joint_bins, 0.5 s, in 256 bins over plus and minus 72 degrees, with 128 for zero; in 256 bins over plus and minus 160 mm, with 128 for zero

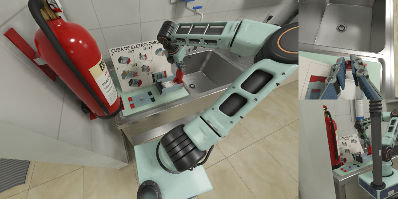R joints 74 52 94 115 94 -91 101, 482 -215 173, 19 -54 -82, -87 -48 12, 13. Torso joints 355. Base. Camera -9 118 582, 57 -14 -81, -24 -97 0

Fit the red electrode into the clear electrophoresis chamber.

125 129 126 125 127 125 130 0 128 128 128 128
